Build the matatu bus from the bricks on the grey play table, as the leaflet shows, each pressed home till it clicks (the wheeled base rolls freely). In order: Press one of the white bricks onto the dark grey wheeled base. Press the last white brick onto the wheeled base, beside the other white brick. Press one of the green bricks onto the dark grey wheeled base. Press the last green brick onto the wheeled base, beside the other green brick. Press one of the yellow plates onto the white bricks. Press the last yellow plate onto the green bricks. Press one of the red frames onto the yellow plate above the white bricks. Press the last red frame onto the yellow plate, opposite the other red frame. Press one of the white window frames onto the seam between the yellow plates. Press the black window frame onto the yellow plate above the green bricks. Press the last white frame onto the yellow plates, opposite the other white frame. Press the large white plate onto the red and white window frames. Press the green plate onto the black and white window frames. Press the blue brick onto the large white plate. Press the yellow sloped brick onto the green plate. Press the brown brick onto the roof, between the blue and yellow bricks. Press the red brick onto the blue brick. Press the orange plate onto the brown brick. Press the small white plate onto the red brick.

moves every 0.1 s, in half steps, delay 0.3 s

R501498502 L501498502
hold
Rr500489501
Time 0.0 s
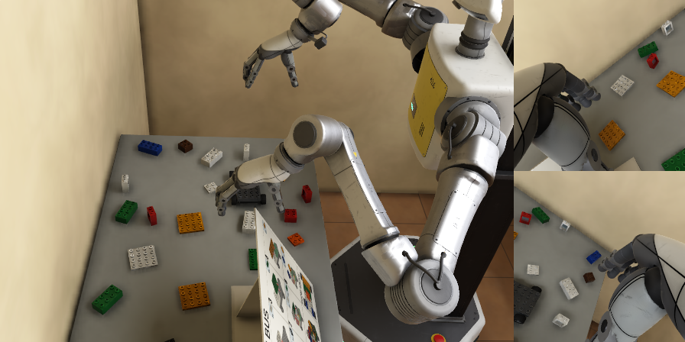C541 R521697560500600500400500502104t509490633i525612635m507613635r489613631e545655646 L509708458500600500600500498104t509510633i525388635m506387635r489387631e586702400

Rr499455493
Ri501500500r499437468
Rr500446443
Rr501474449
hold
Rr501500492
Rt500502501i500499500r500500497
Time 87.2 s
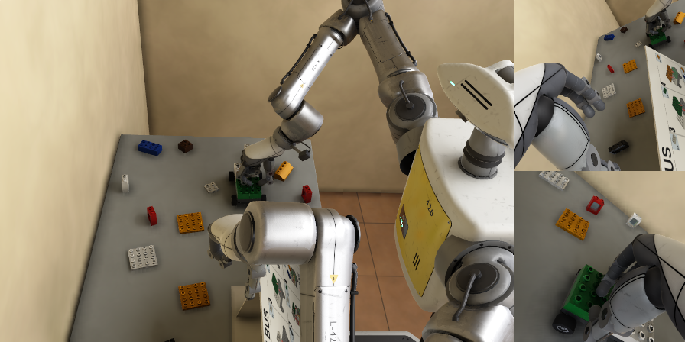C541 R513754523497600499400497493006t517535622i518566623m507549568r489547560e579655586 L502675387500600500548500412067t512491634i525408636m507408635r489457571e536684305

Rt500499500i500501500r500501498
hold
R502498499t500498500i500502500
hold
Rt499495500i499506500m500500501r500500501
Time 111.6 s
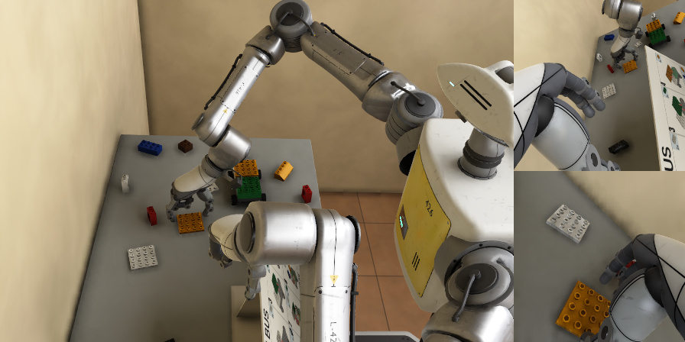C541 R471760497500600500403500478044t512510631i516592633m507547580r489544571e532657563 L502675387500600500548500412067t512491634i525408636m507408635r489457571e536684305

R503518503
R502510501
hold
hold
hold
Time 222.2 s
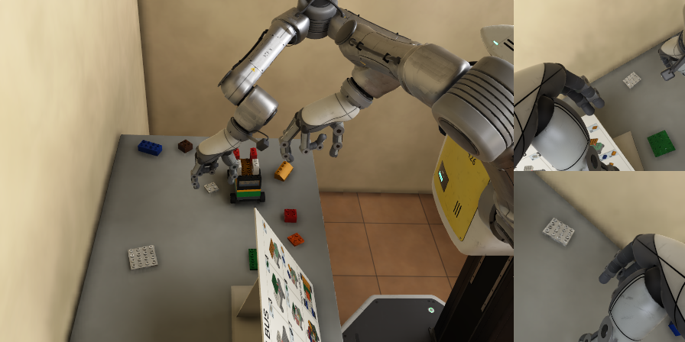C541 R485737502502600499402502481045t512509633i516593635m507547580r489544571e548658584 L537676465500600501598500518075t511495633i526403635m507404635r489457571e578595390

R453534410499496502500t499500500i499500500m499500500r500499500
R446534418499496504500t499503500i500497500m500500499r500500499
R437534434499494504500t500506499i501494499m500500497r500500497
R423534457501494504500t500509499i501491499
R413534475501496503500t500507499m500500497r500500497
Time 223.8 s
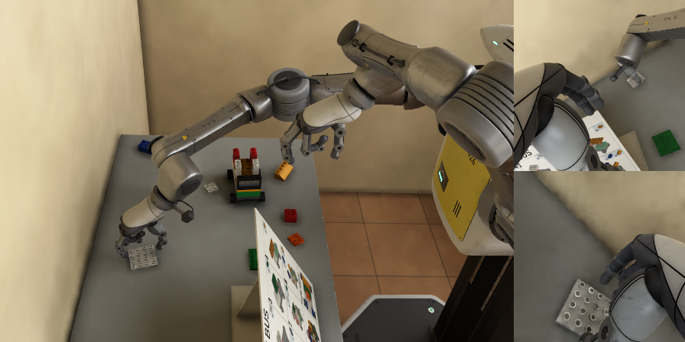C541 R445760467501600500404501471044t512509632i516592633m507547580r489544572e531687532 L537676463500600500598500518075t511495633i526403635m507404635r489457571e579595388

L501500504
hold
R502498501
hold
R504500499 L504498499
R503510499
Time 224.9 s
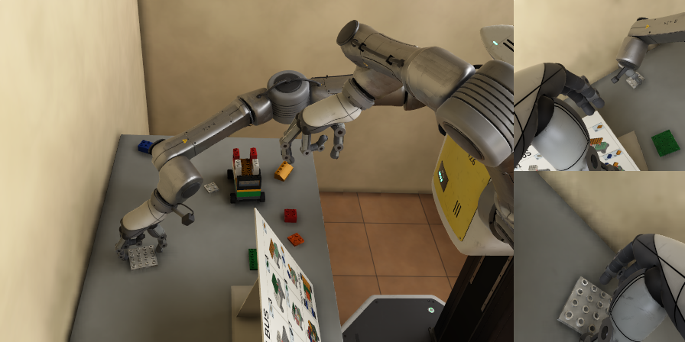C541 R445763467500600500404500471044t512509632i516592633m507547580r489544572e531688532 L537676463500600500598500518075t511495633i526403635m507404635r489457571e579595388

hold
hold
R503508499500502500500t501503497i500496497
R503510499t501505495i500495495
Ri500495495
Rt501505495i500495495
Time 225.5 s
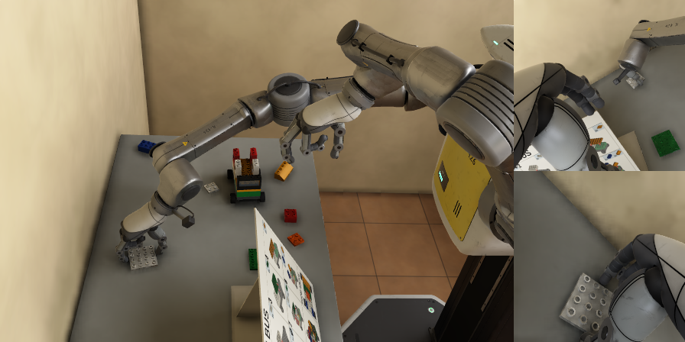C541 R445764468500600500404500471044t512509632i516592633m507547580r489544572e531690531 L537676463500600500598500518075t511495633i526403635m507404635r489457571e579595388

Rt500503500i501497501
Rt500505501i501494501m500500498r500500498
R504500501t500505502m500500496r500500497
Rt500507499i501494499r500500497
Rt500507499m500500497r500500497
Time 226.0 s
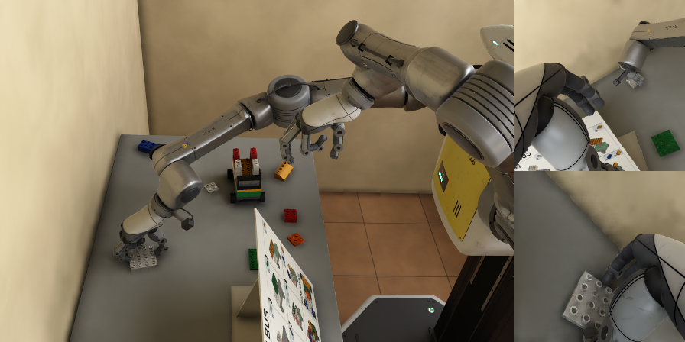C541 R445766467500600500404500471037t513514626i516588627m507547580r489544572e531690530 L537676463500600500598500518075t511495633i526403635m507404635r489457571e579595388

Rt500506499m500500497r500500497
hold
Rt500506500m500500498r500501498
R504500501
R504490501
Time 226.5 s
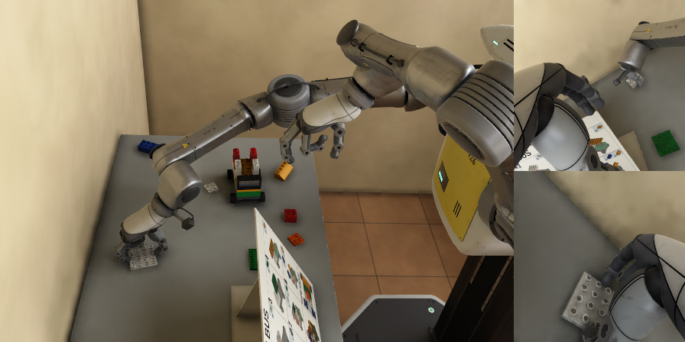C541 R445766467500600500404500471036t513515627i516587628m507547575r489544567e531690531 L537676463500600500598500518075t511495633i526403635m507404635r489457571e579595388

R503478503
R500460513t500505499i500495499m500500499r500500499
R500448527500502500500t500505499i500495499
R497448556500504500500t500506499i500494499m500500498r500501498
R495456578500504500500t500507498i501493498m500501497r500501498
R501462592500504500500t500508498i501492498r500501497
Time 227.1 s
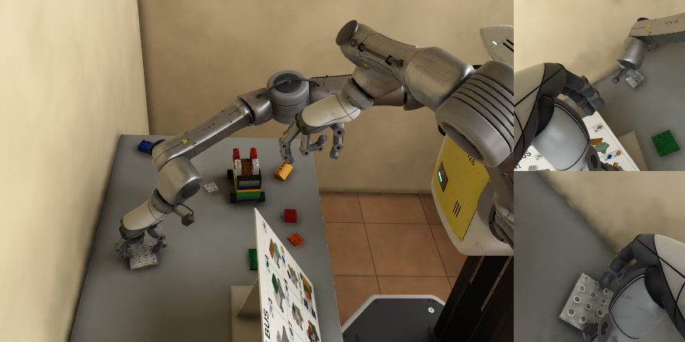C541 R445761468500600500404500471033t514517627i517584628m507547573r489545565e531687533 L537676463500600500598500518075t511495633i526403635m507404635r489457571e579595388

R513468594500504500500t500508498m500501497
R536468587501504498500t500508498r500501498
R558468575499506497500t500508498
R575466567498506499500t500508499
R584468566501504498500t500508499
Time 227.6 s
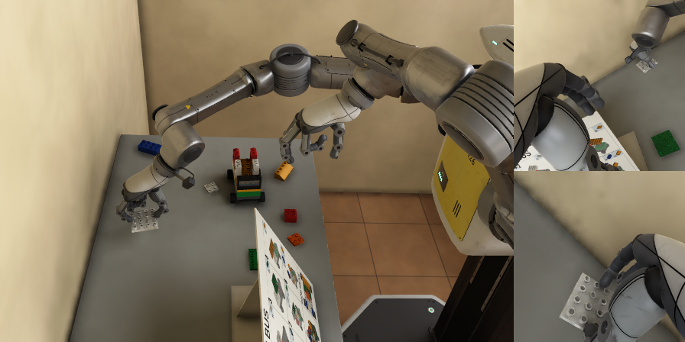C541 R444750489499600500403499475033t514517626i517584627m507548569r489546562e532679552 L537676464500600500598500518075t511495633i526403635m507404635r489457571e579595388

R587470565501504498500t500508499
R585470562501506498500t500509499
R585470562501506496500t500509499
R587472563501504496500t500509499
R587480563501504498500t500509498
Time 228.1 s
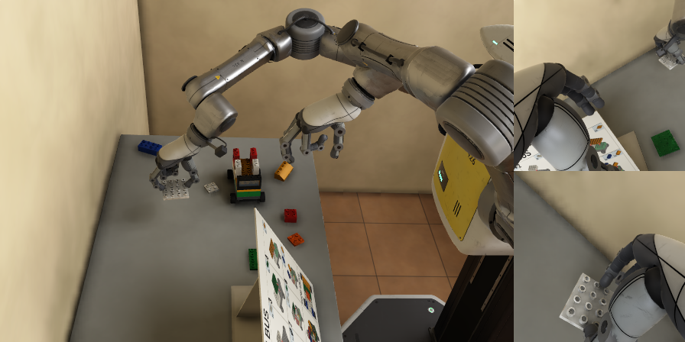C541 R464742508499600499402499480034t514516626i517584627m507549568r489547561e543668578 L537676464500600500598500518075t511495633i526403635m507404635r489457571e579595388

R589486563501506498500t500508498
R589492563t500508498
R587498565501504496500t500508499
R578506558501504496500t500509499
R565510547501504498500t500509499e554488536
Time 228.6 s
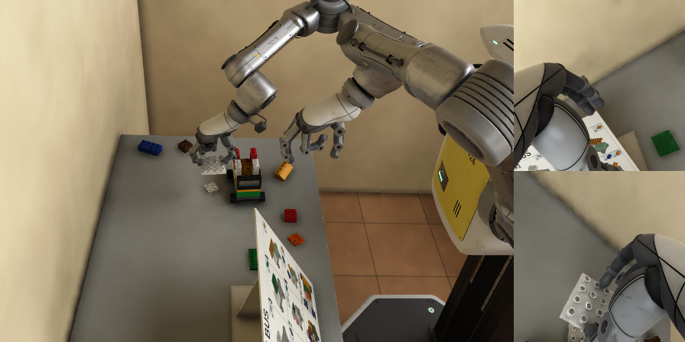C541 R487737526499600499401499485034t514517626i517584627m507549568r489547561e560660599 L537676464500600500598500518075t511495633i526403635m507404635r489457571e579595388

R543514530t500509499
R523512513501502498500t500509499
R509508505t500508499
R504502499t500508499
Rt500508499
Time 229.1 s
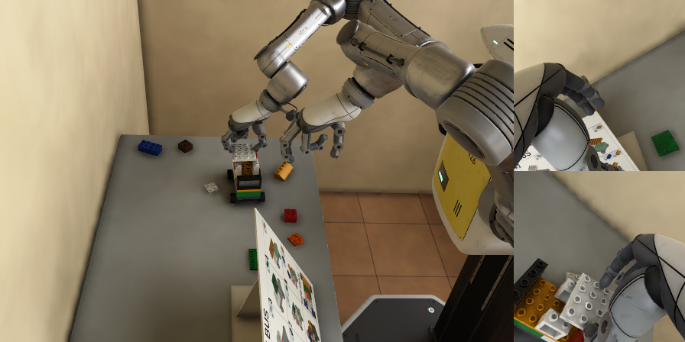C541 R505738540499600499401499488034t514517626i517584627m507549568r489547561e576656611 L537676464500600500598500518075t511495633i526403635m507404635r489457571e579595388

Rt500508499
Rt500508499
Rt500508499
Rt500508499
R501500496t500508499
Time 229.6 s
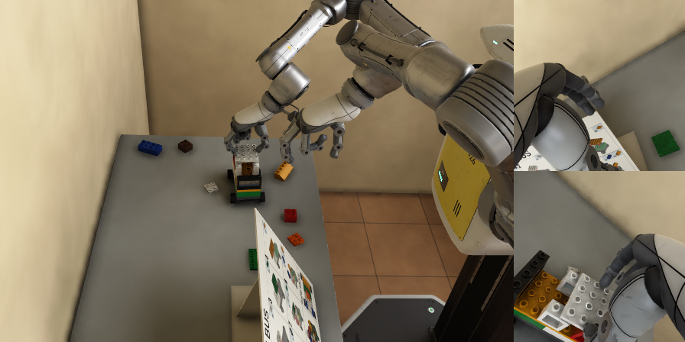C541 R506740541500600500401500489034t514517626i517584627m507549568r489547561e577657611 L537676464500600500598500518075t511495633i526403635m507404635r489457571e579595388

Rt500508499
R503498497t500508499
Rt500508499
Rt500508499
Rt500508498
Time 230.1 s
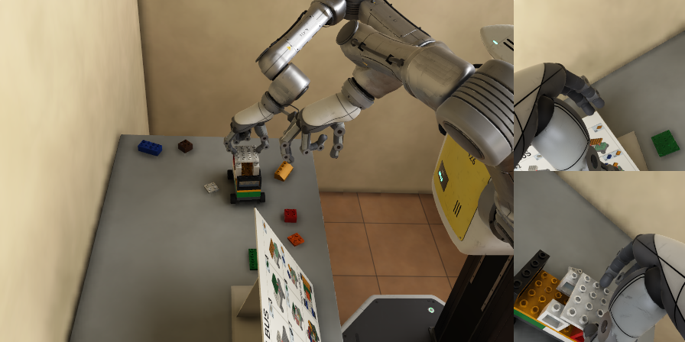C541 R506740540500600500401500489034t514517626i517584627m507549568r489547561e576657611 L537676464500600500598500518075t511495633i526403635m507404635r489457571e579595388

Rt500508498
R503498499498500499500t500508499
Rt500508499
R504498499t500508499i501491498
Rt500508499
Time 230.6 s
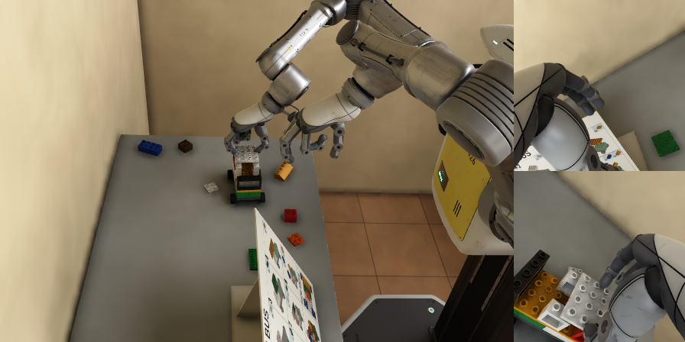C541 R506740540500600500401500489034t514517626i517584627m507549568r489547561e576657611 L537676464500600500598500518075t511495633i526403635m507404635r489457571e579595388

R501500498t500508499
R499500497t500508499
Rt500508499
R503502499t500509499
R503506499t500509498
